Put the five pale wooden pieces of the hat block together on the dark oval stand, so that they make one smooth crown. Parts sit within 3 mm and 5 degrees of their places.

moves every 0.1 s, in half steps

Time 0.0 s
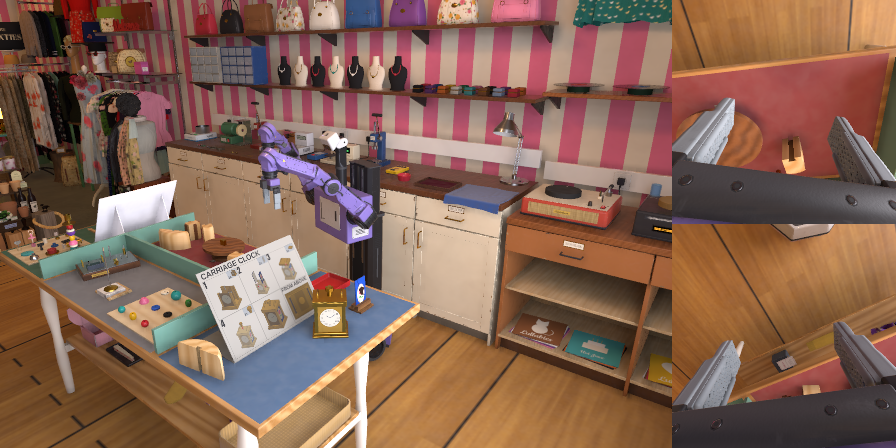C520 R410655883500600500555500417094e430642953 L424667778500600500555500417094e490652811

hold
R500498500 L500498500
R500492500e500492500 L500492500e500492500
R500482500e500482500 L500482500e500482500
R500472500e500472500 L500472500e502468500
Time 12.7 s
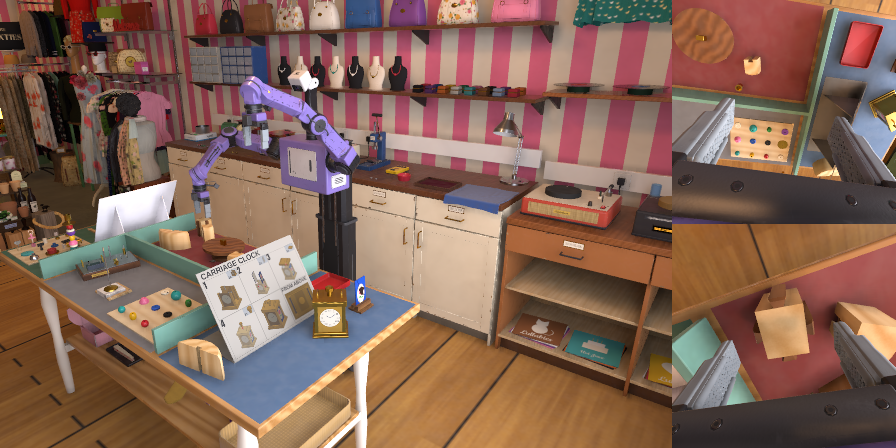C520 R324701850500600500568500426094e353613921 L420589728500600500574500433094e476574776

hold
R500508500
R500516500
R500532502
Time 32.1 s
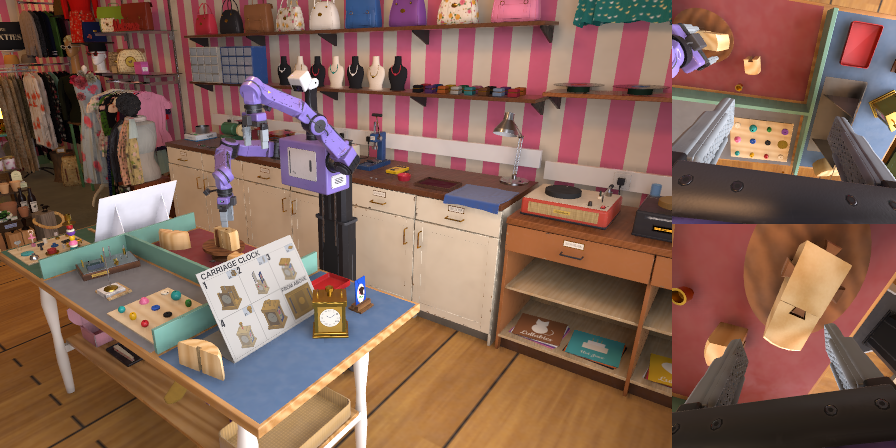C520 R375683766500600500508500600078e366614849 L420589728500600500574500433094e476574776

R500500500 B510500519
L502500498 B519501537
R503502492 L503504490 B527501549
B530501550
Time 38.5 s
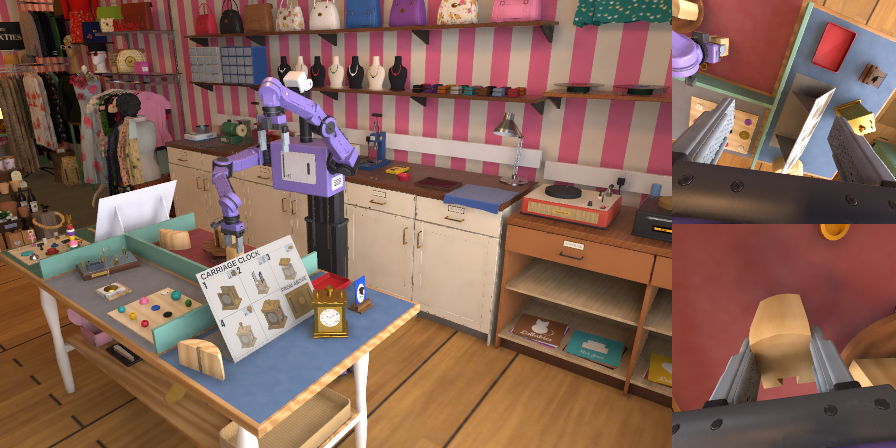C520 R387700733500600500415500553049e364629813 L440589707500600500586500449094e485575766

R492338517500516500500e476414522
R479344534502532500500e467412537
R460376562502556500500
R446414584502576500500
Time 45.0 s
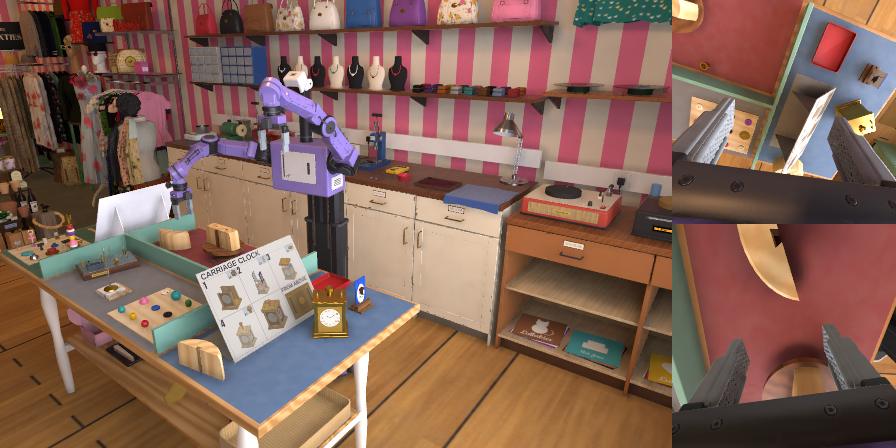C520 R313686801501600500541500591075e335616880 L440589707500600500586500449094e485574766

R380568544500476502500
R403572536500482502503
R436564522498488502500
R467550511
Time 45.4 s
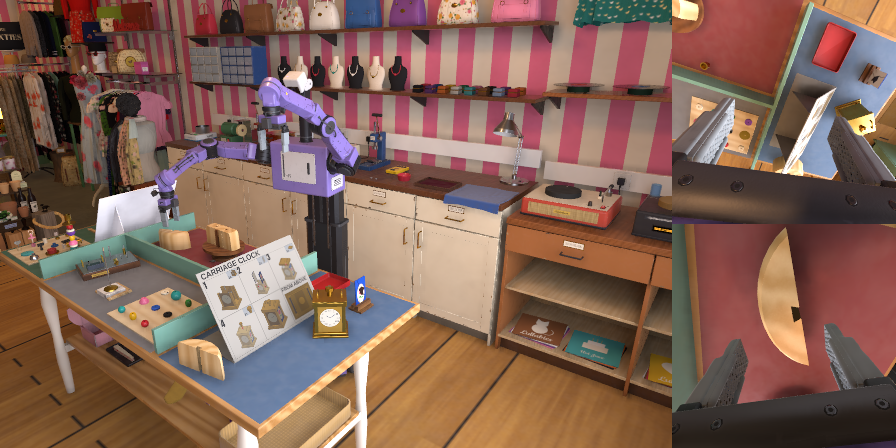C520 R296697807501600500530499595078e334620878 L440589707500600500586500449094e485575766

R486530503
hold
hold
hold
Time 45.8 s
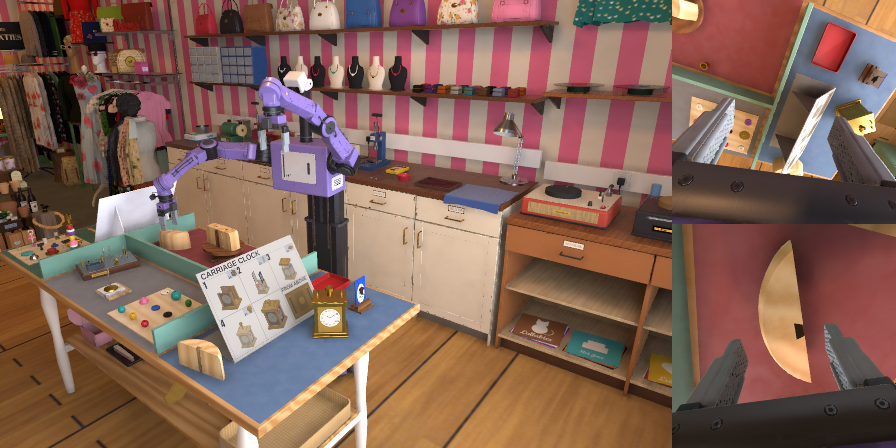C520 R294701808500600499529500596078e334621878 L440589707500600500586500449094e485575766

hold
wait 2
R502508500
R500518500
R500534498
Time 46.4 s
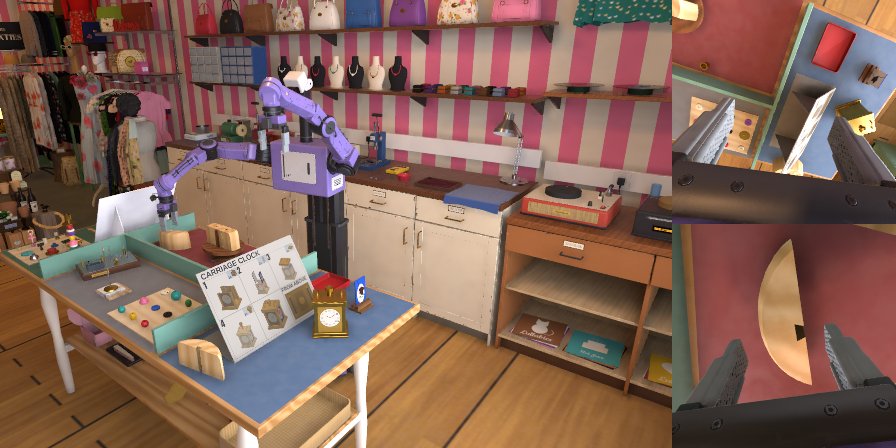C520 R294703808500600499530501596078e334621877 L440589707500600500586500449094e485575766

R500542498
R500540498
R500532500
hold
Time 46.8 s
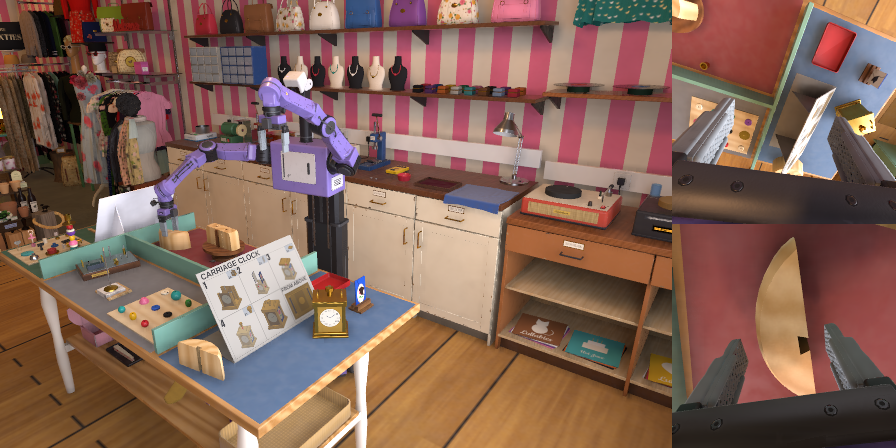C520 R294709807500600500529500596078e334623875 L440589707500600500586500449094e485575766

hold
hold
hold
R500500500502500500460
R500500500502500500460
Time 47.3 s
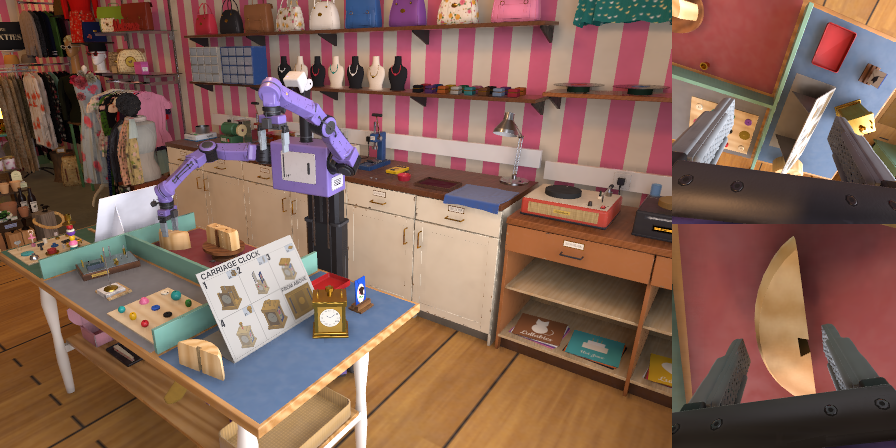C520 R294710807500600500529500596057e334623875 L440589707500600500586500449094e485575766

R500500500500500500460
R500500500500500500490
R500500500500500500490
R500500500500500500490
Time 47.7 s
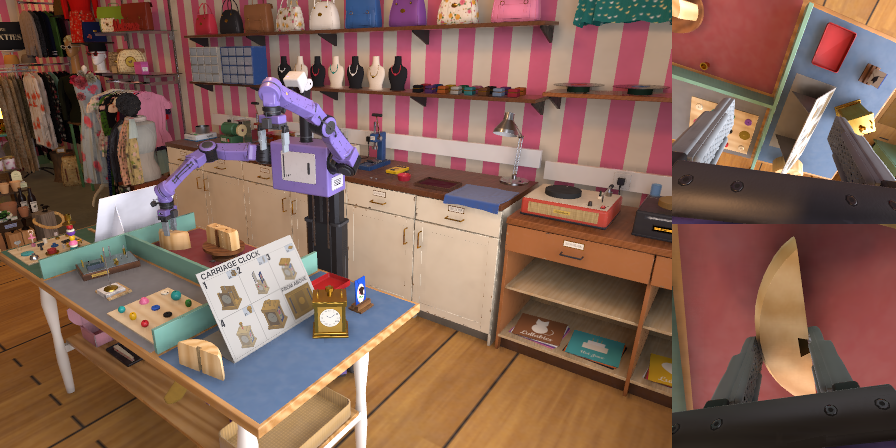C520 R294710807500600500529500596047e334623874 L440589707500600500586500449094e485575766

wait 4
R500490500
R500474500
R500444500
R502412500e503482526
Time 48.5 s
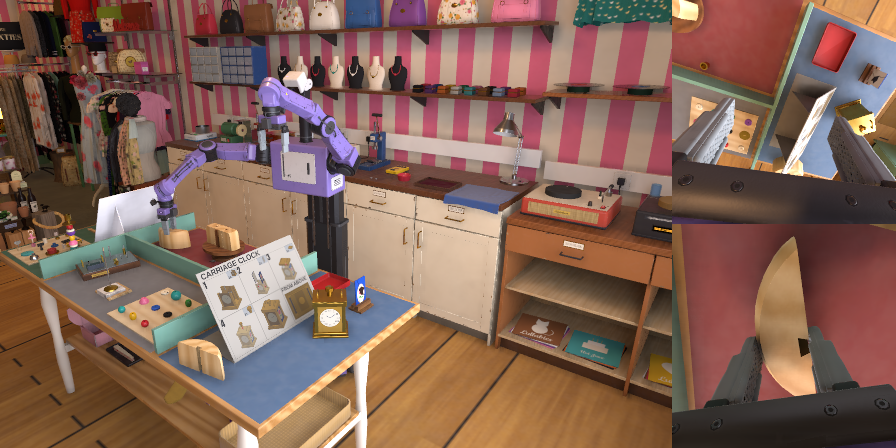C520 R294708808500600500529500596047e334622876 L440589707500600500586500449094e485575766

R502380500e503478526
R504356498e505472526
R513346491500502500500e506466518
R529348483500504500500e505464510
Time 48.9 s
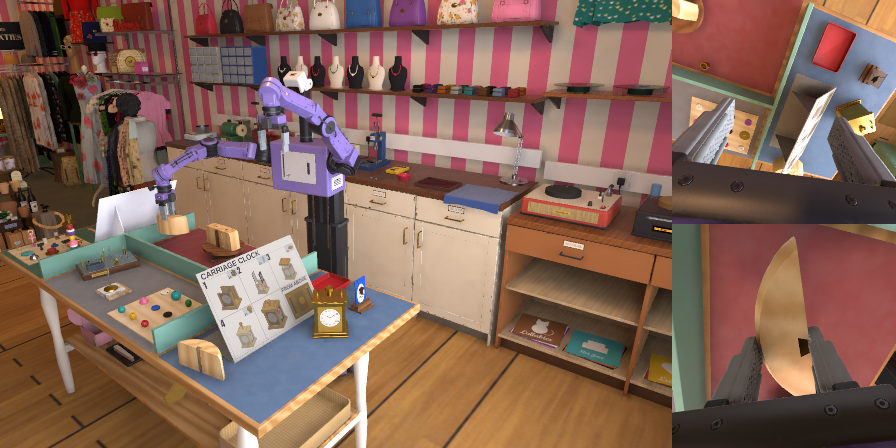C520 R295686807500600500530500595047e335618880 L440589707500600500586500449094e485574766

R559370464500510500500
R587396445500514500500
R612432429502520500500
R627460421502522500500
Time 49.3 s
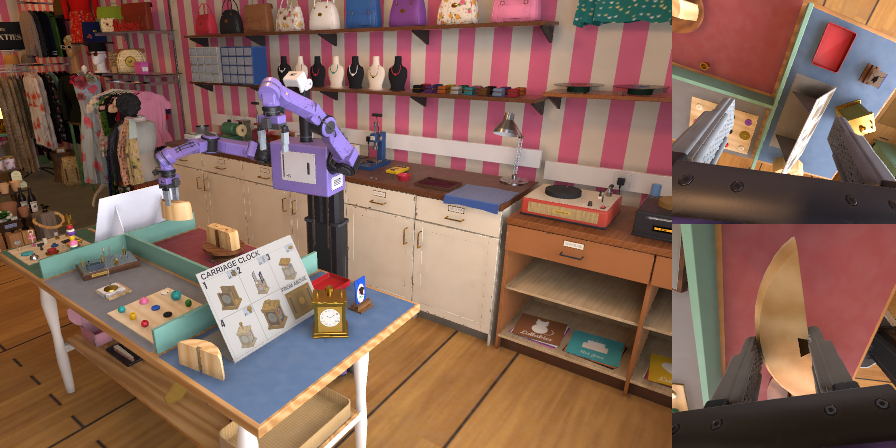C520 R306668800500600500536501593047e336612879 L440589707500600500586500449094e485574766

R635480417500524500500
R637488416500524500500e508466441
R637490416500524500500e511466431
R637492416500524500500e516464420
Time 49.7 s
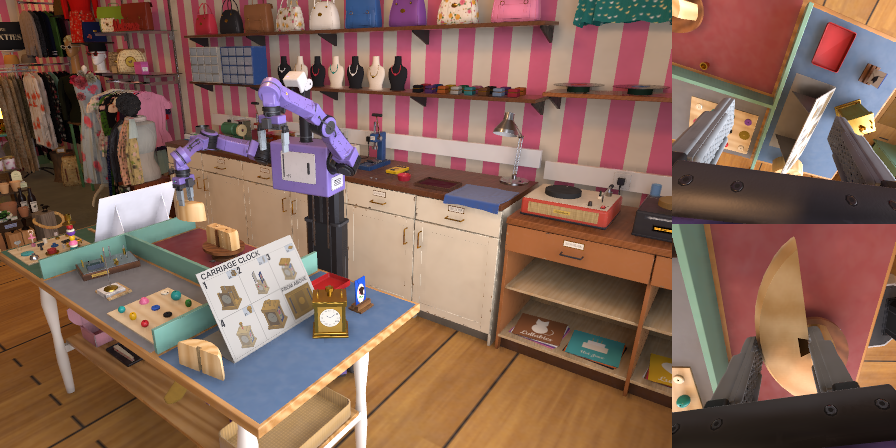C520 R327666786499600500549500587047e337606870 L440589707500600500586500449094e485575766

R637494416500524500500e522462415
R633498417498524500500e528464413
R619512426498520498500e528474417
R600526438498518498500e525486427
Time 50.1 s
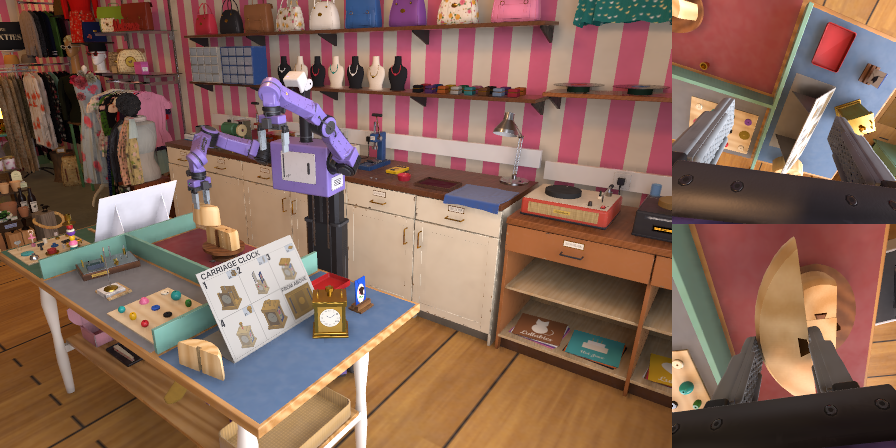C520 R346665774499600500559500581047e341600856 L440589707500600500586500449094e485575766

R567534461
R536534478
R513522493500502500500
hold
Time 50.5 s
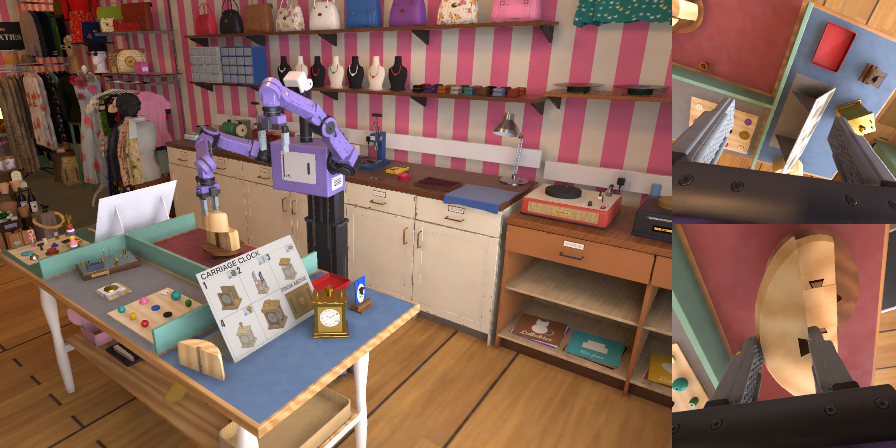C520 R357671768500600500564500577047e343600849 L440589707500600500586500449094e485575766

hold
hold
hold
hold
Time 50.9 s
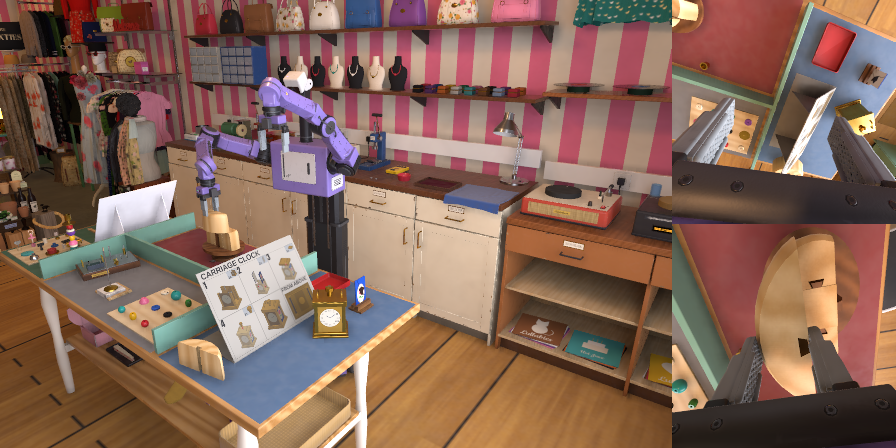C520 R357672767500600500564500577047e343600849 L440589707500600500586500449094e485575766

hold
R500502500
R500504500
R500508500
R500508500
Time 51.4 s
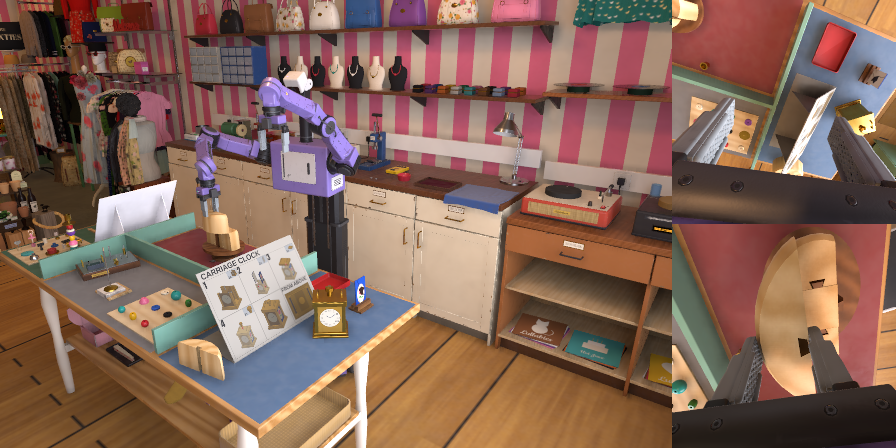C520 R357672767500600500564500577047e343601848 L440589707500600500586500449094e485575766

R502510502
R502508502
R502508502
R502508502
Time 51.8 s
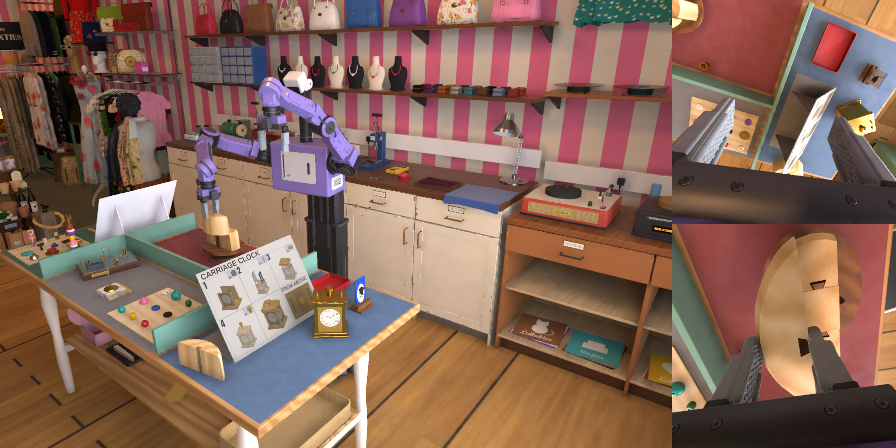C520 R357674768500600500564500577047e342601848 L440589707500600500586500449094e485575766

hold
hold
hold
hold
R500508500
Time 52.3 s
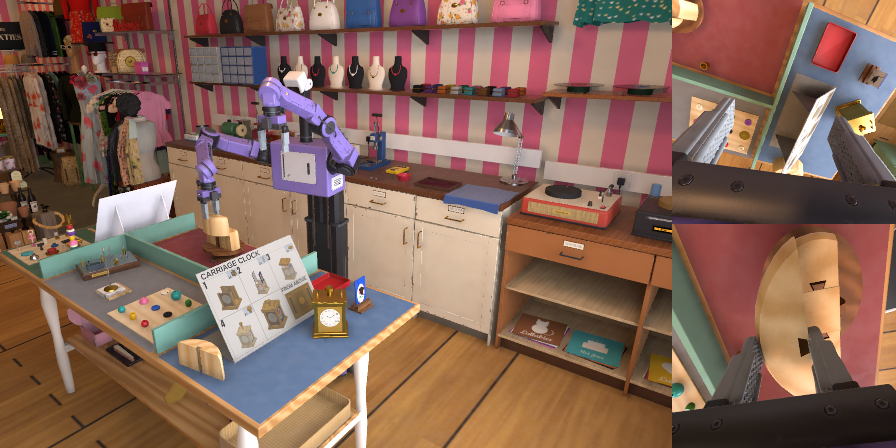C520 R357675768500600500564500577047e342601848 L440589707500600500586500449094e485575766

R500522500
R500542500
R500556502
R500564502e493532491
